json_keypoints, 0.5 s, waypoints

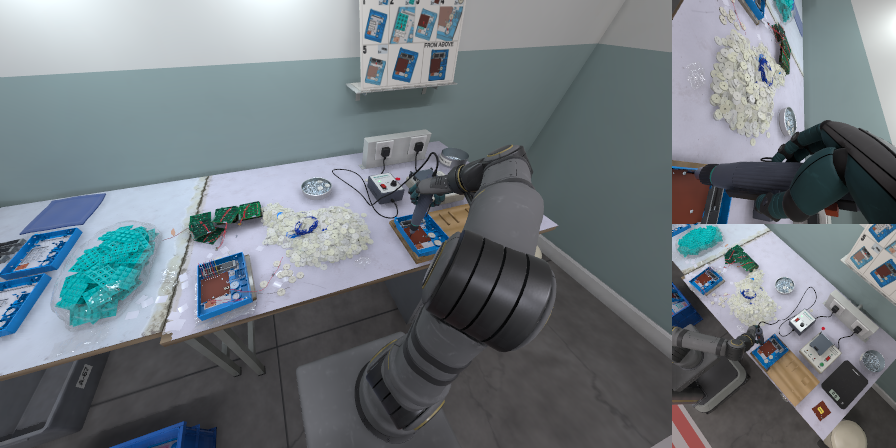R 401 -234 185, 36 -26 -90, 64 77 3, 31, tips 13 14 105, 20 58 105, 5 58 105. Base. Head -17 45. Camera 17 134 573, 68 -21 -71, -29 -96 0
{"arm": {"points": [357.7, -202.2, 292.4, 384.0, -253.3, 183.9, 417.0, -214.0, 185.6], "thumb": [12.5, 14.2, 104.8], "index": [20.4, 58.0, 105.4], "middle": [5.5, 58.3, 105.4]}, "base": [0.0, 0.0, 0.000], "head": [-0.298, 0.787]}

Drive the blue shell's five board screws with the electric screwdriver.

{"arm": {"points": [357.9, -203.4, 292.1, 389.0, -248.9, 183.9, 412.4, -221.0, 185.1], "thumb": [13.2, 30.1, 101.9], "index": [18.1, 49.8, 103.5], "middle": [5.4, 51.0, 102.9]}}
